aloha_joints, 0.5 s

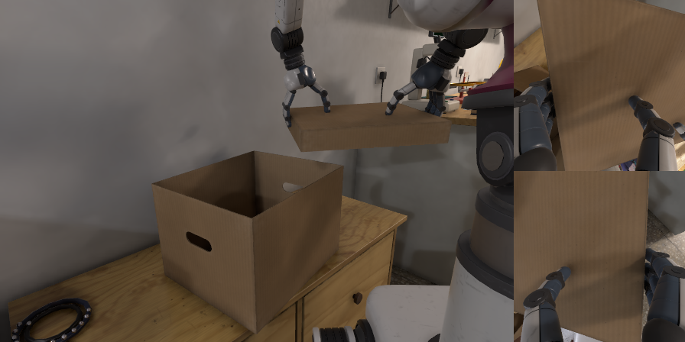R joints 129 18 37 108 76 22 0, 594 -62 375, 37 30 -88, 19 -95 -24, 107, tips 0 -54 147, 23 70 145, 0 70 145, -23 71 145. L joints 131 4 -2 80 28 -40 69, 660 210 373, 12 -30 -95, 5 -95 31, 108, tips 0 55 148, 23 -70 145, 0 -70 145, -23 -70 145. Torso joints 174. Camera -296 308 492, 95 7 -31, 7 -100 -3
[2.283, 0.067, -0.030, 1.388, 0.488, -0.693, 1.199, 0.85, 0.000, 0.055, 0.148, 0.023, -0.070, 0.145, 0.000, -0.070, 0.145, -0.023, -0.070, 0.145, 2.257, 0.313, 0.638, 1.890, 1.326, 0.386, 0.001, 0.85, 0.000, -0.054, 0.147, 0.023, 0.070, 0.145, 0.000, 0.070, 0.145, -0.023, 0.071, 0.145, 0.174]

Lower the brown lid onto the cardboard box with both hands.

[2.471, 0.262, -0.119, 1.759, 0.519, -0.487, 1.113, 0.73, 0.000, 0.053, 0.147, 0.023, -0.057, 0.148, 0.000, -0.057, 0.148, -0.023, -0.057, 0.148, 2.241, 0.140, 0.727, 1.833, 1.473, 0.356, -0.177, 0.73, 0.000, -0.052, 0.147, 0.023, 0.058, 0.148, 0.000, 0.058, 0.148, -0.023, 0.058, 0.148, 0.174]
